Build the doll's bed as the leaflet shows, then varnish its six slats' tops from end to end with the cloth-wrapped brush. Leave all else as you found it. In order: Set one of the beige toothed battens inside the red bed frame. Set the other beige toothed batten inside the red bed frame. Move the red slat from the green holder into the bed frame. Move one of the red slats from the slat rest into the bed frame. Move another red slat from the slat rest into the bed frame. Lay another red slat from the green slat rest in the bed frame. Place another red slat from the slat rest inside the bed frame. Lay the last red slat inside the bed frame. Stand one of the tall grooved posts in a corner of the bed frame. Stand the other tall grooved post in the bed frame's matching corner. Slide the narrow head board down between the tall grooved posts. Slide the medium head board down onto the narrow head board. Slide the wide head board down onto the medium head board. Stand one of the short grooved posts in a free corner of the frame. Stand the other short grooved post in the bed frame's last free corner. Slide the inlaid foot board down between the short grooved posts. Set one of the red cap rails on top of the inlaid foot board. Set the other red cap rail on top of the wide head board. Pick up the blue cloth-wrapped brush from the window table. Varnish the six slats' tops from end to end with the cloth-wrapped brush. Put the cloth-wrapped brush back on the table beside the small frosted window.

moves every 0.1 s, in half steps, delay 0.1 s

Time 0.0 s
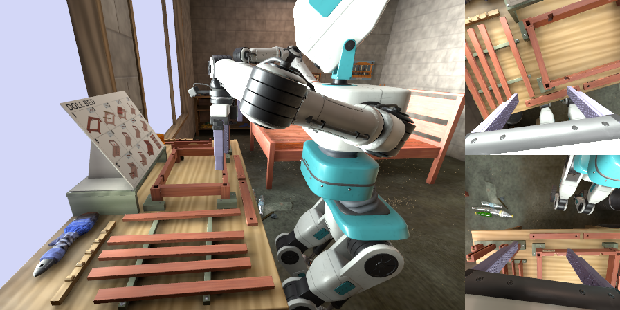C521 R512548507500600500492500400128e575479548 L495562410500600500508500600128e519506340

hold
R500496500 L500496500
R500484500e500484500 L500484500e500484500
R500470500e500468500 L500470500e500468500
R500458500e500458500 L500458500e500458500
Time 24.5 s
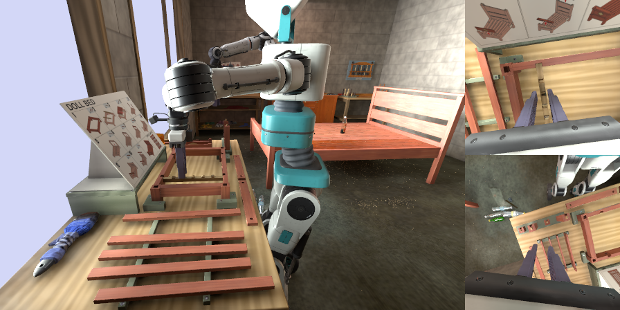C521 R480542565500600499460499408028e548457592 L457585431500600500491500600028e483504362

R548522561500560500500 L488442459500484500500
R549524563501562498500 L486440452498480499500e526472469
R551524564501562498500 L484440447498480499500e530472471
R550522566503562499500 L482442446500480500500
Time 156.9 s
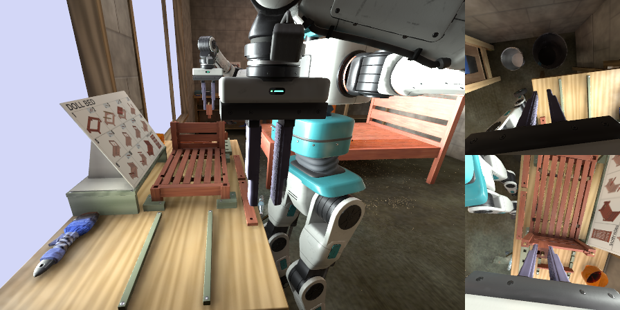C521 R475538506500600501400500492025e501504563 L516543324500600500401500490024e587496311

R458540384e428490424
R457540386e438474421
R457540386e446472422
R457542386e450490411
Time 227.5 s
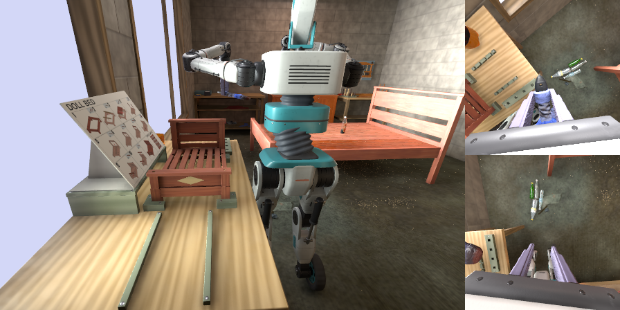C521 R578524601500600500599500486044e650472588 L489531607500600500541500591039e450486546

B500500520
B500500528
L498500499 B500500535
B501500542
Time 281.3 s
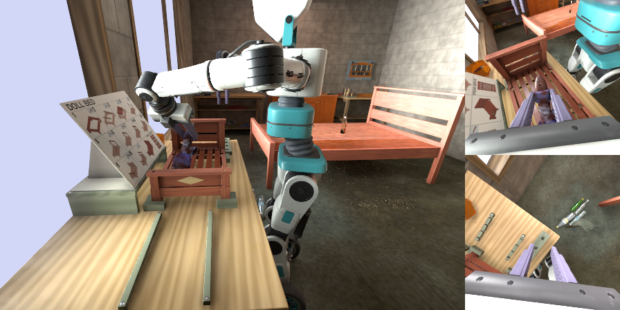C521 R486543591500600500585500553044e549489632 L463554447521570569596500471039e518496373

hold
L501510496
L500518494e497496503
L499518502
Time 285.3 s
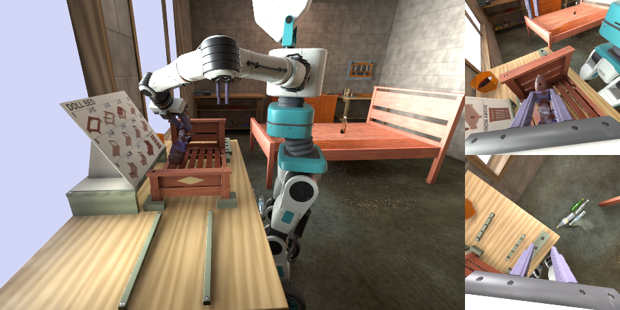C521 R486543591500600500585500553044e549489632 L451554481521569569596500471039e495490390

L533470487
L560468476
L585472466
L601474459501502498500
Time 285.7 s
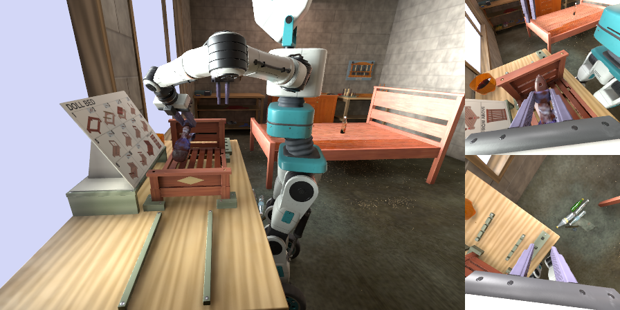C521 R486543591500600500585500553044e549489632 L458549478521569569596500471039e502489384

L611472454
L616470454501502498500
L613474455
L598494456
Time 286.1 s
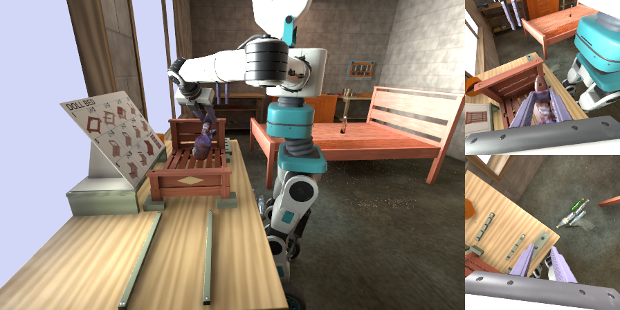C521 R486543591500600500585500553044e549489632 L482543469521569570596500471039e523495371

L575518453501502498500
L543540448e572544491
L517554442
L506548451
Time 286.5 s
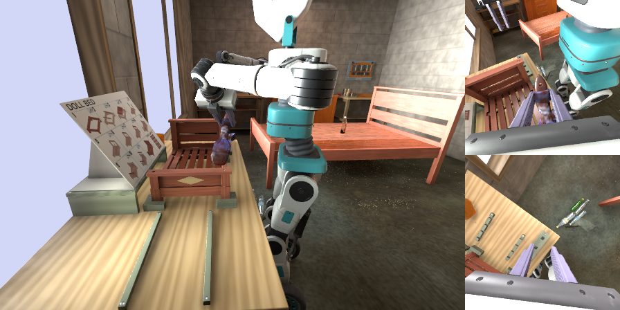C521 R486543591500600500585500553044e549489632 L498546458521568570596500471039e543505365

L503536463
L503518482
L500506494
hold
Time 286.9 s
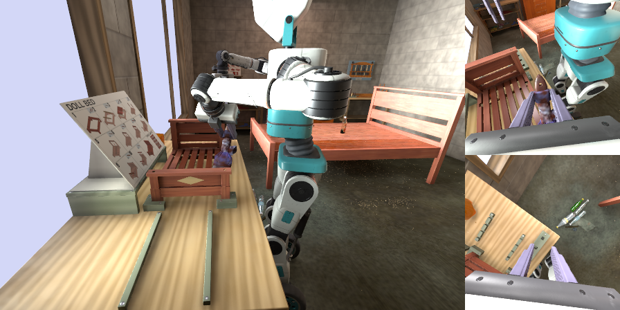C521 R486543591500600500585500553044e549489632 L499554450522568570596500470039e549508365

hold
hold
hold
L500508496
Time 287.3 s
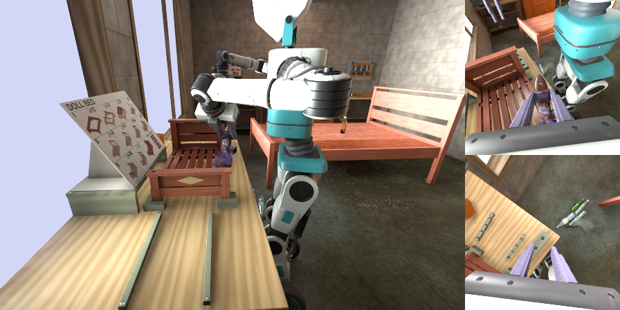C521 R486543591500600500585500553044e549489632 L499554450522568570596500470039e549508365

L500516494
L501516503
L500514517
L498510533
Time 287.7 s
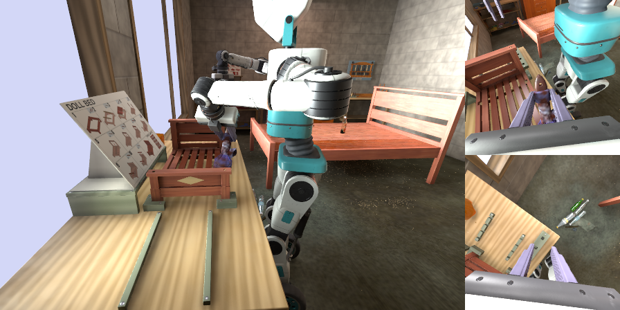C521 R486543591500600500585500553044e549489632 L499556450521568570596500471039e549508365

L495506547
L495502560
L494500568
L493500576
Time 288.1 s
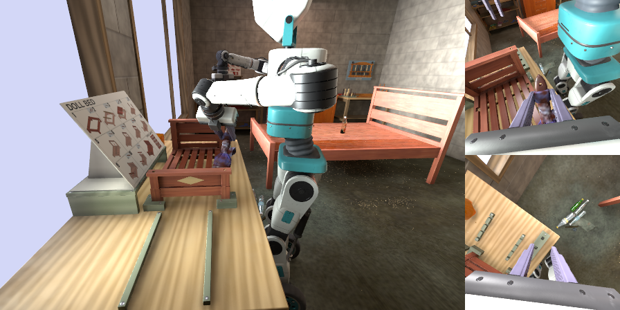C521 R486543591500600500585500553044e549489632 L498558460522569569595500470039e541504365

L492500583
L493500581
L495496575
L497482554
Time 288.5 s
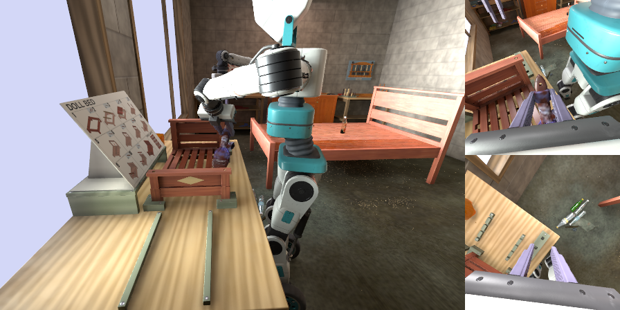C521 R486543591500600500585500553044e549489632 L497558475522569569595499470039e524497370

L497472531
L498478512
hold
L500498500
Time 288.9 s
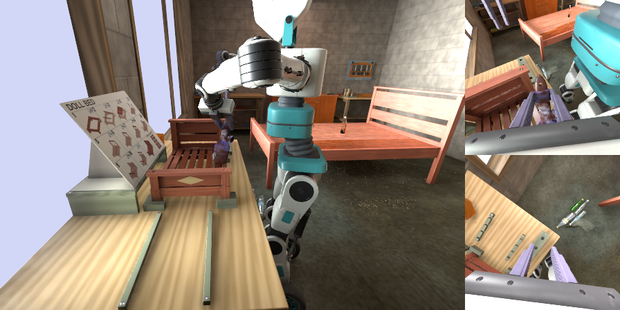C521 R486543591500600500585500553044e549489632 L496554485522569569596500471039e517494373

hold
R500498500 L499498497
R500488494 L495488490495508502500
R499478485500496500500 L491476478492516504500
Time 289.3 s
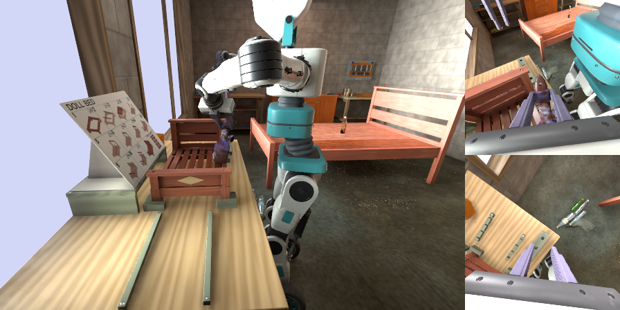C521 R486543591500600500585500553044e549489632 L496554485522568570596500470039e517494373

R497476469500492500500 L485478460487528506500
R493478455500490500500 L478484445482538508500
R493480440500488500500 L471484434481544510500
R494478431500484500500 L469484424480550514500
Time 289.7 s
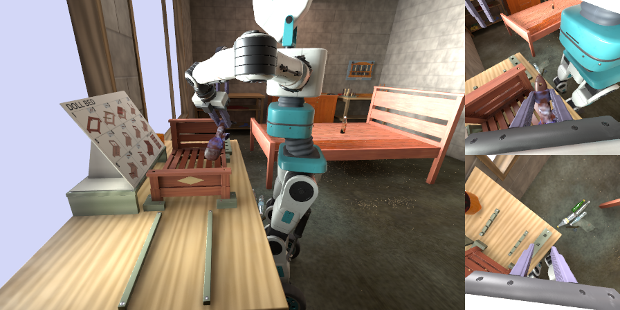C521 R486539587500600500583500556044e544486630 L494550478529574560590501456039e513490376

R492476424500482500500 L468486420478554518500e471466526
R492474420500482500500 L464484420480554520500
R492474418498482499500 L461484421481554523500
R492474418498482499500e453472455 L460484419483554523500
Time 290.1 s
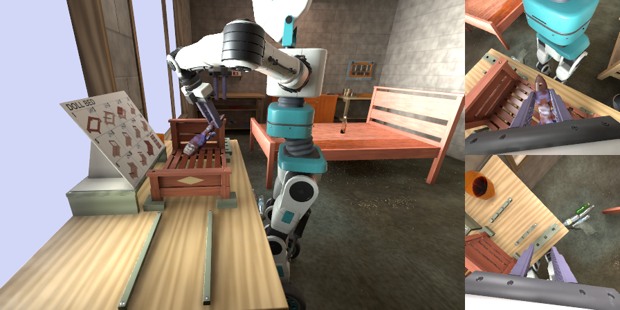C521 R484533569500600500574500567044e534482623 L486545460538586532563501423039e508484381

R492476420500482500500 L459484421486554525500
R492476420500482500500 L457484422490554526500
R492474420498482499500 L456482424492554527500
R491474422497482501500 L455482426494552528500
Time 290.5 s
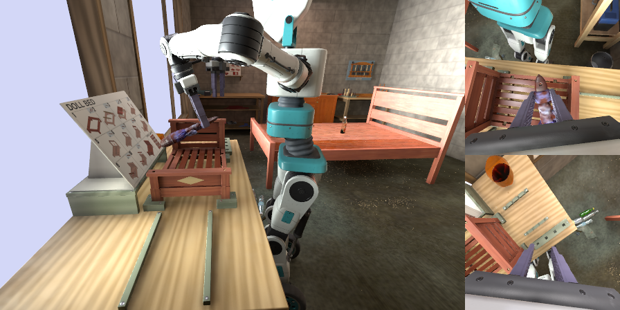C521 R482528551500600501564499577044e523477611 L477542443530595509527501404039e507482381

R493478427499482502500 L456482428496552526500
R495480434500484500500 L457482433499550525500
R495486445500488500500 L462486443502544524500
R495492456500490500500 L468490454503536520500
